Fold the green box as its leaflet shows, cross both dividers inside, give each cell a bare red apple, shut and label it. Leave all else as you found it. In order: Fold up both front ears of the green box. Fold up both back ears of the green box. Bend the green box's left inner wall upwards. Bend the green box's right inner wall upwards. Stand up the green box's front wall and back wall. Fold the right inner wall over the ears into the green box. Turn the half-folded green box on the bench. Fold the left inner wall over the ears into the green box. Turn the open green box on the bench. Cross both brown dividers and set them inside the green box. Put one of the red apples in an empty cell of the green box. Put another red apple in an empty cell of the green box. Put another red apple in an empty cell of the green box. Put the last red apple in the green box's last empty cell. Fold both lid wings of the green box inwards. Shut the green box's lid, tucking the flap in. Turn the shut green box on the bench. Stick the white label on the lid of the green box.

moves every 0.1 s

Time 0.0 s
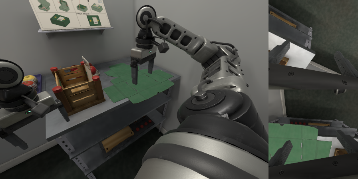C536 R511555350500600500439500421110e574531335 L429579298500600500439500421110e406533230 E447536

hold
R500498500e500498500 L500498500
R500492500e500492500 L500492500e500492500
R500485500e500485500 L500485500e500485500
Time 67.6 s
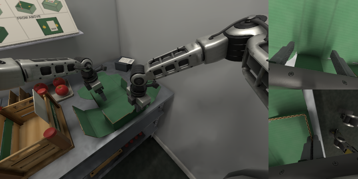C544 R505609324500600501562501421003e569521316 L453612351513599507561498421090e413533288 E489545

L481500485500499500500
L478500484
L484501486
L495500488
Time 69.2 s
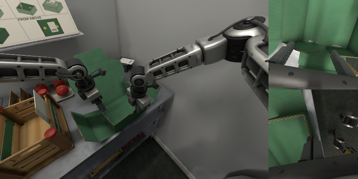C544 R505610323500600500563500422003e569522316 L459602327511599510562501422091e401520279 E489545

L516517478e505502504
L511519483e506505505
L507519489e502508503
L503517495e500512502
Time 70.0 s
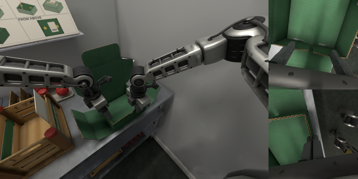C544 R505610324499600501562501422003e568522316 L466605320511599509562500422087e403520282 E489545

hold
L498507501
R500501501 L498502501
R497501501 L496502500
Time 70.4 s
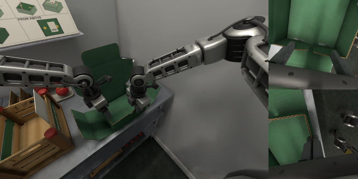C544 R505610323500600501562501422003e568522316 L465604320511599508562500422089e403519281 E489545

R493501500 L492503499
R486501498 L485504497
R480501497 L480504497
R477501497 L478503497
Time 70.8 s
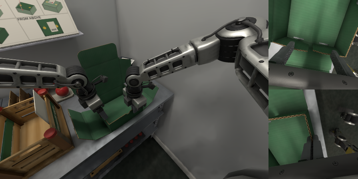C544 R501610323500600500561500421003e564523317 L461604319512599508562499422090e399520278 E489545

R478501497 L479503497
R483501498 L483503497
R489501498 L488503498
R494501499 L494505499
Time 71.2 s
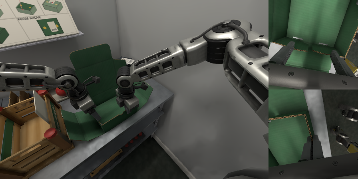C544 R493610321500600500561500421003e557524317 L453604318512599508562499421090e394520274 E489545

L497507500
L499509500
L499510500
hold
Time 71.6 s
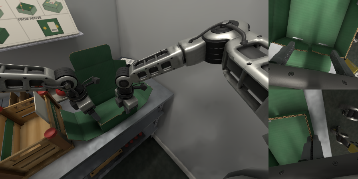C544 R492610322500600500561501421003e557524318 L453605318512599509562499422088e394520274 E489545

hold
R500493501499499500524
R500484502499500500527
R502473505500502500500e506483498
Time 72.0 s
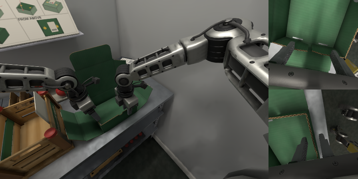C544 R492607322500600500561500421030e558523317 L453605318512599508562499422089e394520274 E489545

R505469507500505501500e512479496
R509474511499510502500 L497509501
R511483515499516503500
R513487518499519503500
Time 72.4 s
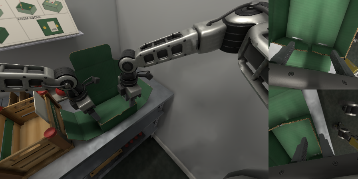C544 R496595326497600500549502413030e564516316 L453605318512599508562499422089e394520274 E489545

R514489520499519503500
R514490522499519504500
R514491522500519504497
R513493522499519504500
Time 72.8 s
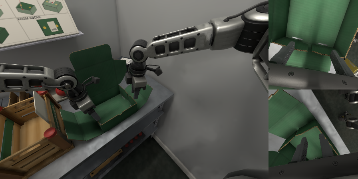C544 R502591334491600501522503403028e573515314 L453605318512599508562499422089e394520274 E489545

R512495522498519505495e514499496
R511497523498518506500
R510498523498518506496
R509500524497518506500
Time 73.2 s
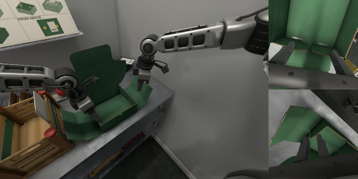C544 R507589343483599502494501400019e579516312 L453605318512599508562499422089e394520274 E489545

R509501525497518506496
R509501525498518506500
R510500525498518506497
R509501523498518507500
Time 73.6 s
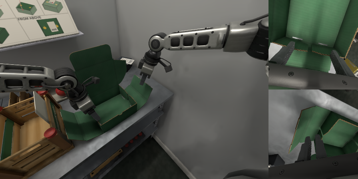C544 R511589354475597504468495405012e582519312 L453605318512599508562499422089e394520274 E489545

R508502522497518507500e506503498
R507503521496518506500
R506505521496517506497
R505507519495517507500
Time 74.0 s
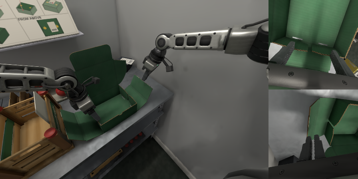C544 R515590362467594507445486417007e584522311 L453605318512599508562499421089e394520274 E489545

R505507518495517507500
R504507517495517507500
R504508515495517507500
R502517513495514508500
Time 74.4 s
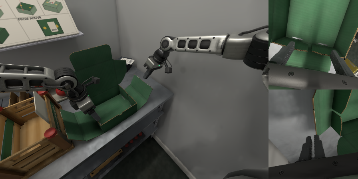C544 R517593369459591509428474435007e585526311 L453605318512599508562499421089e394520274 E489545

R500524510496511509503
R499518506498506506503
R500507503500502503497
hold
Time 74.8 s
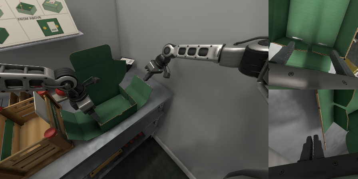C544 R517599372452587511425465444005e586532311 L453605318512599508562499421089e394520274 E489545

hold
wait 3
R499501501
R498501501
hold
